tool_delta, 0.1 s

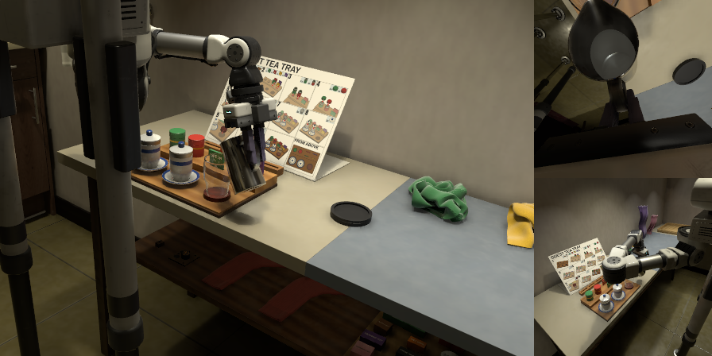R 9 443 1063, 20 95 -22, 75 0 66, 15. Base. Camera 611, 3 42 91, 100 -7 0

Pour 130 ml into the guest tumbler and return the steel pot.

R503500493500489500485
